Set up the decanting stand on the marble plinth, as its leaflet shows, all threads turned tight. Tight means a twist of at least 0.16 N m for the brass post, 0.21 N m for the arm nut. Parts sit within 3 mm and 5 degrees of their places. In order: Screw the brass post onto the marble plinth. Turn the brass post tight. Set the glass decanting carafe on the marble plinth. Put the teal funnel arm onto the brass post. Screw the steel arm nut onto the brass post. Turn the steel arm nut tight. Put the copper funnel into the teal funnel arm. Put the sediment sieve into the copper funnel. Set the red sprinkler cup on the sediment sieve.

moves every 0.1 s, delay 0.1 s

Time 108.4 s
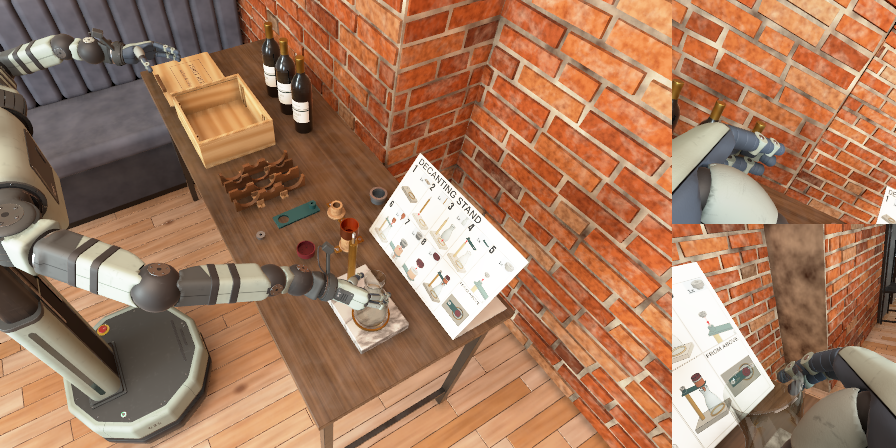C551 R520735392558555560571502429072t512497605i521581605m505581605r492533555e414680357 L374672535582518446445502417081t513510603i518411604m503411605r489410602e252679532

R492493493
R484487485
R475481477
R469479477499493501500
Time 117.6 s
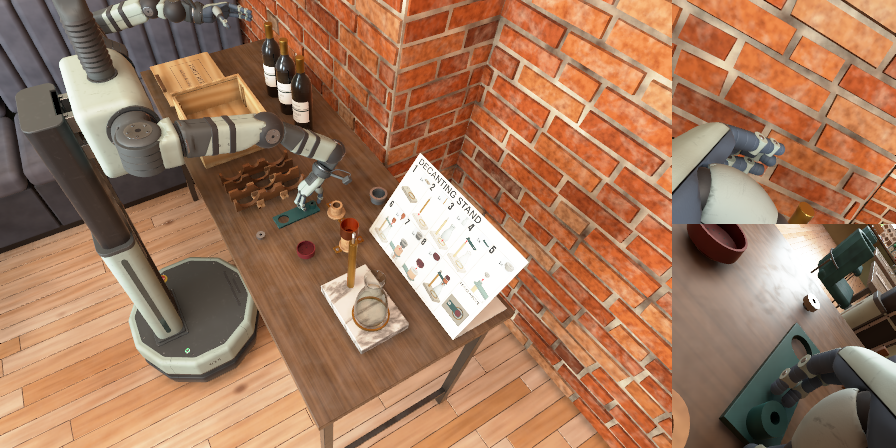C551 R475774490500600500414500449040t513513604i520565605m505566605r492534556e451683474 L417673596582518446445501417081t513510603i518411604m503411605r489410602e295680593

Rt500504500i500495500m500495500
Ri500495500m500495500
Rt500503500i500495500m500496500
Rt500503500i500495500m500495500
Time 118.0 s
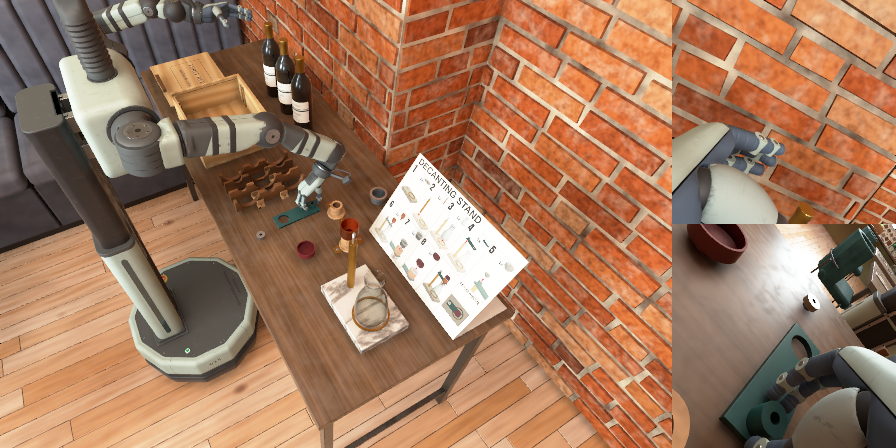C551 R475774490500600500414500450029t513518604i520559605m505559605r492534556e451683474 L417673596582518446445501417081t513510603i518411604m503411605r489410602e295680593

Rt500503500i500495500m500495500
Rt500504500i500495500m500495500
Rt500499500i500495500m500495500
Ri500499500m500495500
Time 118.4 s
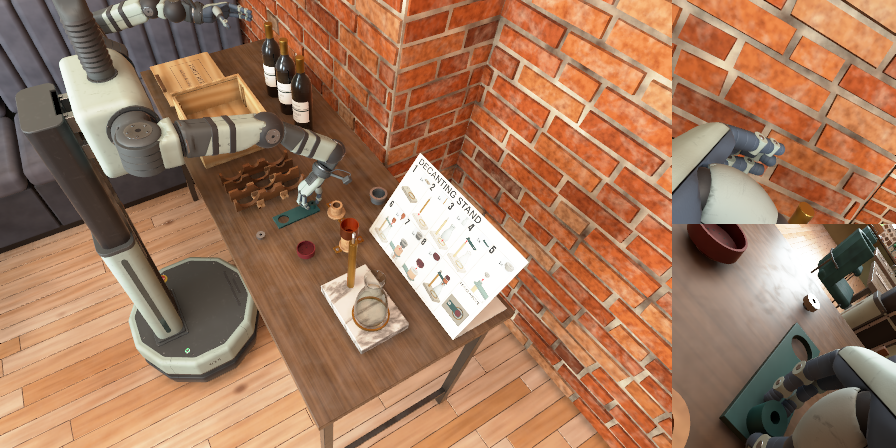C551 R475773490500600500414500449020t513520604i520553605m505553605r492534556e451683474 L417673596582518446445501417081t513510603i518411604m503411605r489410602e295680593

Rm500495500
Rm500495500
Rt500505499i499497499m500499499r500500499
Rt501511498i499494499m500498498r500500498
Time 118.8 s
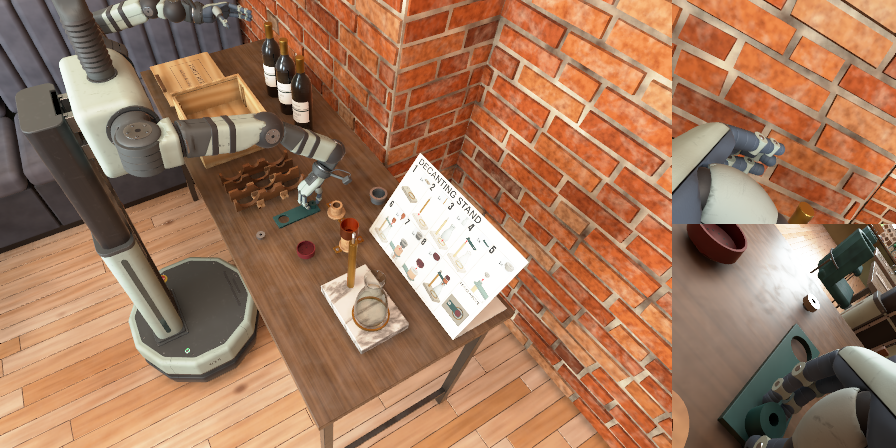C551 R475773490500600500414500449020t513518604i520552605m505549606r492534556e451683474 L417673596582518446445502417081t513510603i518411604m503411605r489410602e295680593

Rr500500497
Rt501511498i499495499m500496498
R499498498t501512498i499494498m500495498r500500498
R499494498t501513497r500500498
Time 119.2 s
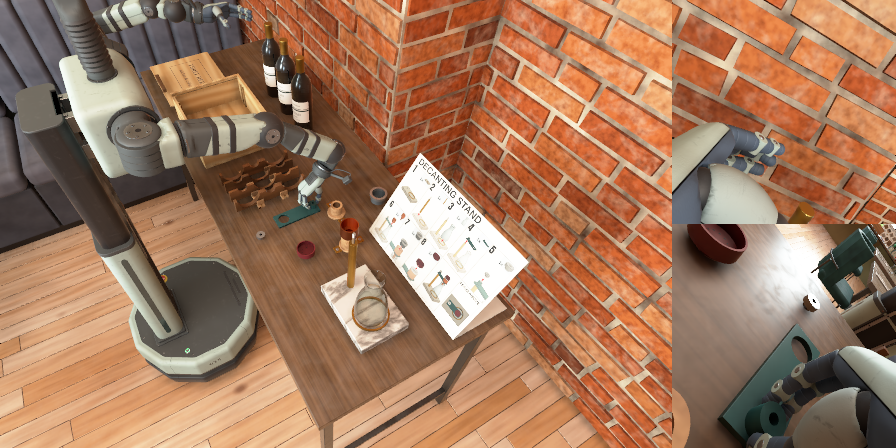C551 R475773490500600500414500449017t513521604i520551606m505549605r492534553e451683474 L417673596582518446445501417081t513510603i518411604m503411605r489410602e295680593

R499488498t501514497i499492498m500494498r500500498
R498479499i499491497r500500498
R499472499m500493497r500500498
R499474498t502514496i498490496m499492496r500500498
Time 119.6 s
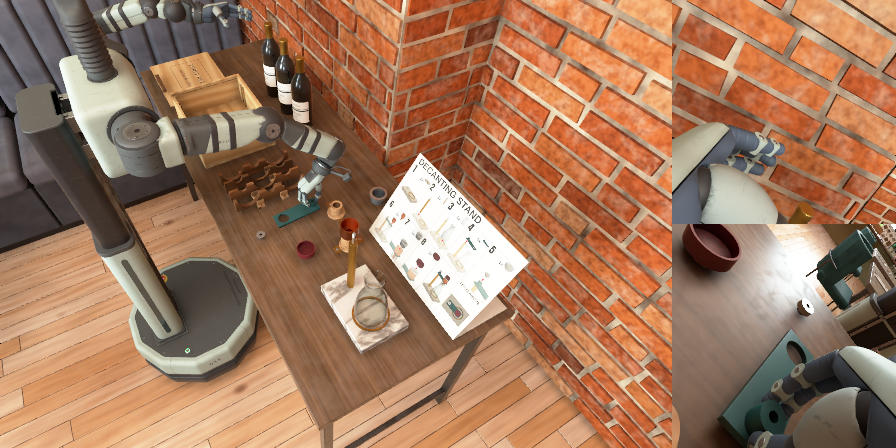C551 R475769490500600500414500450016t512522604i520551606m505549605r492534551e452678476 L418673596582518446445501417081t513510603i518411604m503411605r489410602e295680593

R498481497t502516495i498489496m499491496r500501498
R498490498t502518495r500501498
Ri498489496
Rm500492496r500501499
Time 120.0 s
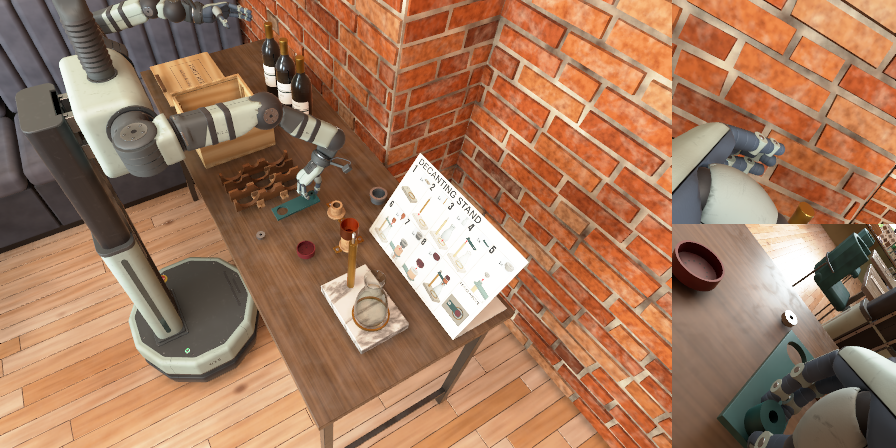C551 R474761490500600500414500449015t513522604i521550606m505548605r492535548e451670477 L417673596582518446445502417081t513510603i518411604m503411605r489410602e295680593

R499499498i497488496r500501499
R499498498500501500500
R500494497500505500500
R500489495500510500500
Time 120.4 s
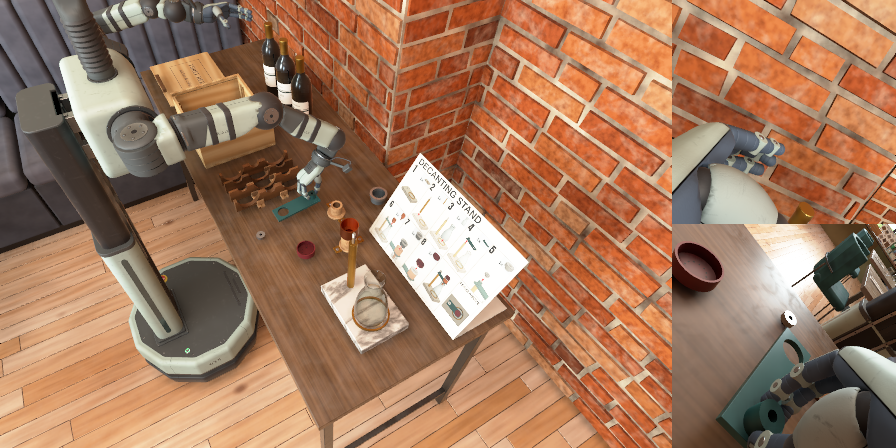C551 R475761490500600500413500450014t513522604i521551606m505548605r492536547e451670477 L417673596582518446445501417081t513510603i518411604m503411605r489410602e295680593

R501479491500518500500
R502470487500527500500
R503462485501534501500
R503459484501537501500
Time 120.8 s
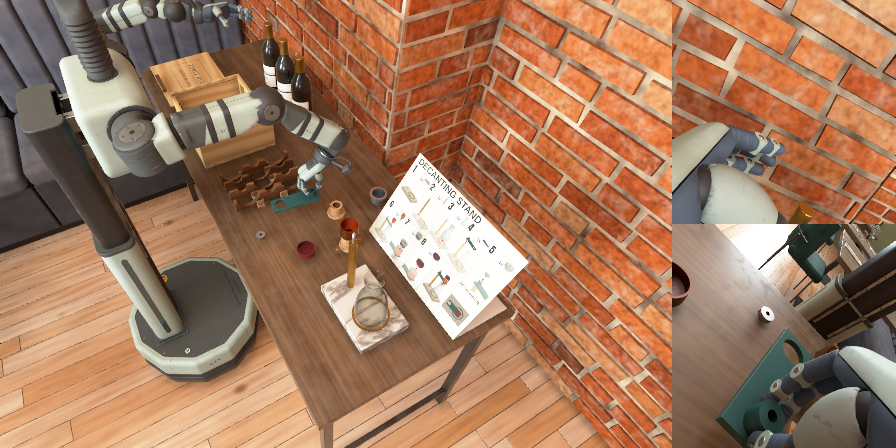C551 R476753487500600499404500473014t513522604i521551606m505548605r492536547e454661471 L417673596582518446445501417081t513510603i518411604m503411605r489410602e295680593

R504457483501538501500
R503457483501538501500
R503457484501538501500
R503456484501539500500
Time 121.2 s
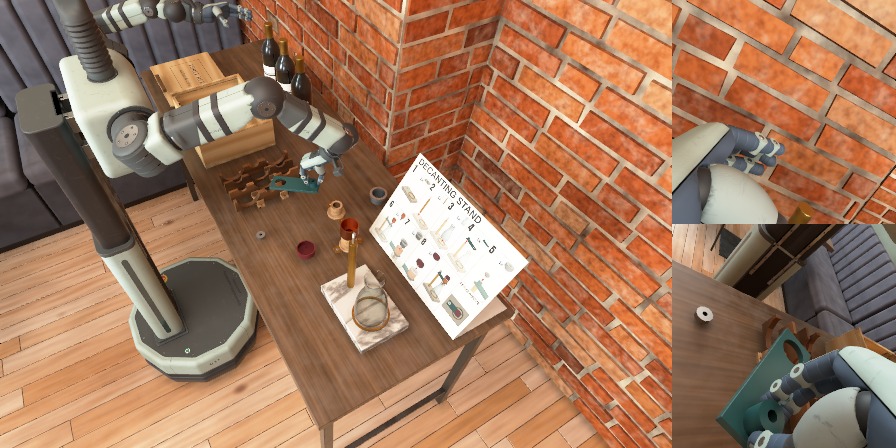C551 R477736482499600500404499527014t513522604i521551606m505548605r492536547e456644455 L417673596582518446445502417081t513510603i518411604m503411605r489410602e295680593

R503457484501539500500
R503457484501539501500t503518495i497487495
R504457484501539501500
R504457484502538500500
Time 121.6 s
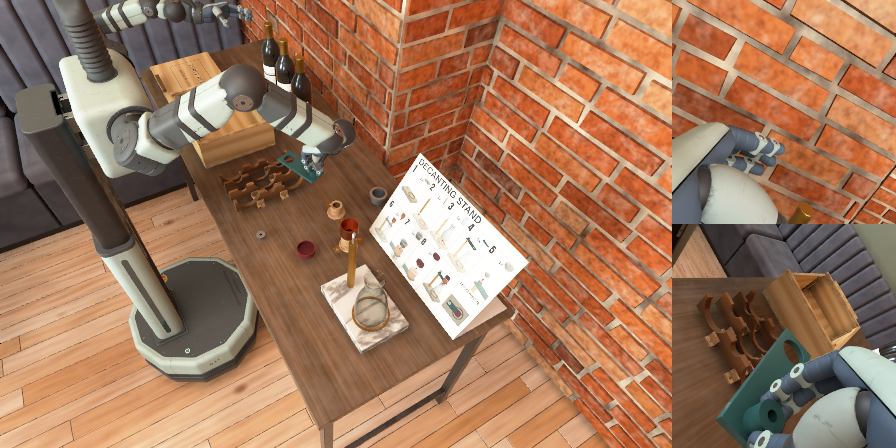C551 R479718476499600501434498575014t513522604i521550606m505548605r492536547e449627438 L417673596582518446445502417081t513510603i518411604m503411605r489410602e295680593

R503457484502538500500e465468467
R503457484502539500500e461470471
R503458483501539500500e459473477
R504462481501538500500m499494497e459477484
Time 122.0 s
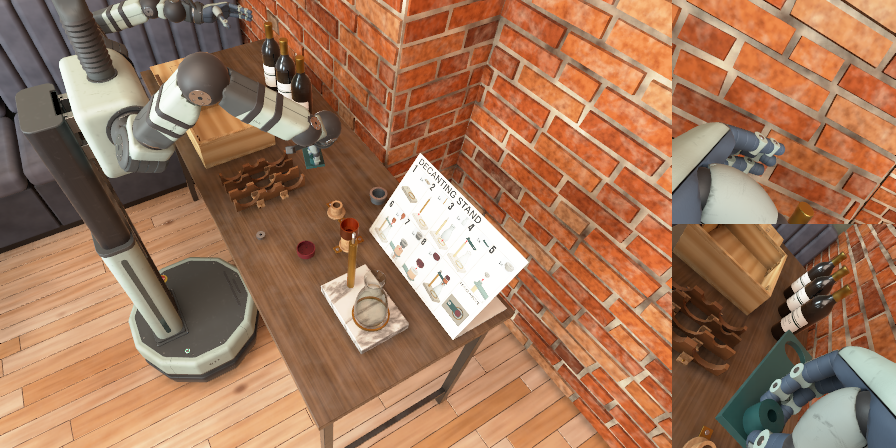C551 R482698469499600503491497600014t514522604i521550606m505548605r492536547e430610422 L417672595582518446445502417081t513510603i518411604m503411605r489410602e295680593

R506467477501538499500e461478495
R507473474502538499500e465477518
R508479471502538499500e472480535
R509483468501538499500e478485540
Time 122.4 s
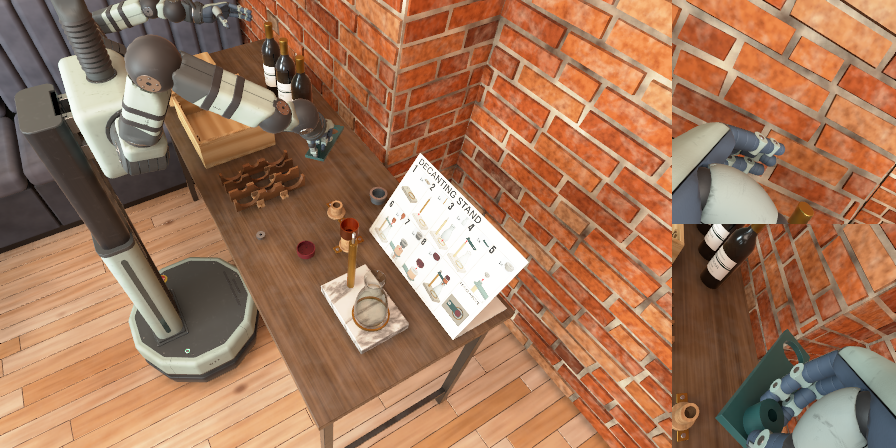C551 R485686460501600504545496589014t514522604i521551606m504547605r492536547e415601427 L417672595582518446445502417081t513510603i518411604m503411605r489410602e295680593

R510489464501538499500i496486494m501495498e487491541
R511495460501538499500e498497545
R512500459501538499500e508504549
R513503459501538498500e515511551
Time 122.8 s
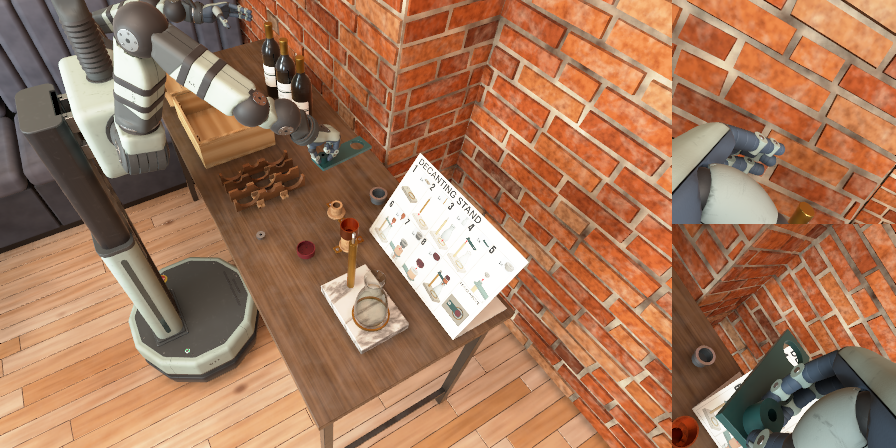C551 R489682447503600503582496557014t514522604i520551606m505547605r492536547e411598440 L417673596582518446445502417081t513510603i518411604m503411605r489410602e295680593

R512508461502538498500e518514544
R512511463502538498500t500518494m500497498
R512514463501539499500
R511518463501539499500
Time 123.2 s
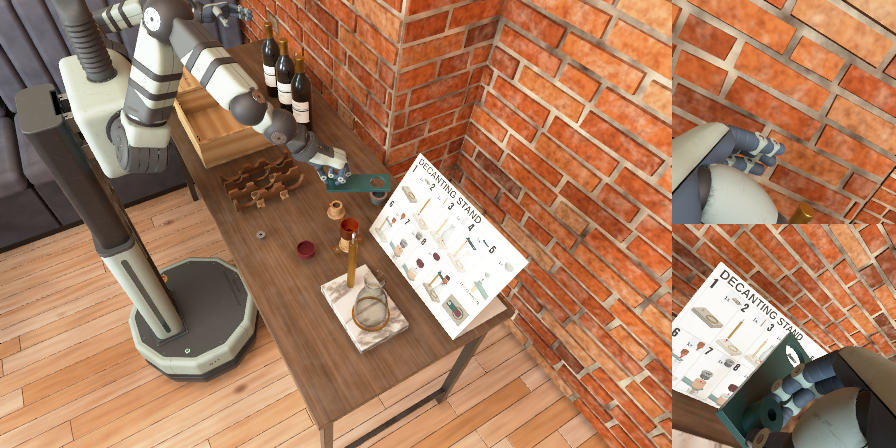C551 R495686431506600501600494504014t515522604i520551606m505546605r492536547e418603457 L418673596582518446445501417081t513510603i518411604m503411605r489410602e295679593

R512522465501538498500
R512524467500538498500t500516495i497484494m500496498
R511524469500536499500
R509521473500531499500
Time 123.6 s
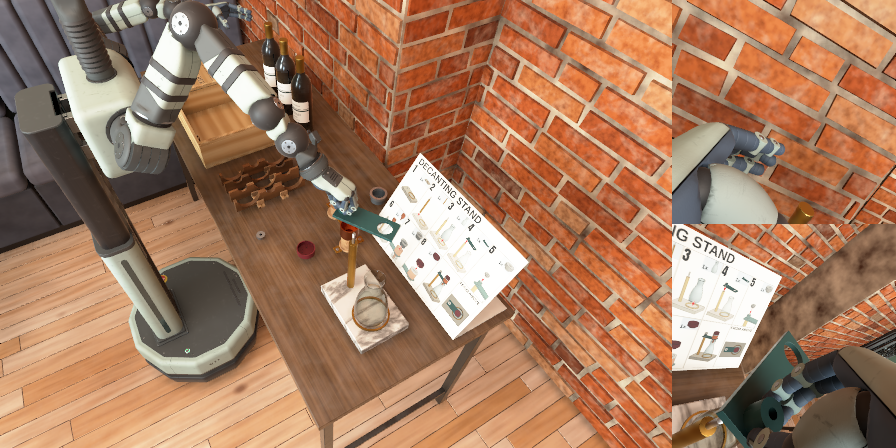C551 R501694416506600498587494451014t514523604i520552606m505547605r492536547e427611464 L417672596582518446445502417081t513510603i518411604m503411605r489410602e295680593

R506516480500523499500
R503510487500514499500
R500504493500507500500
R499500497
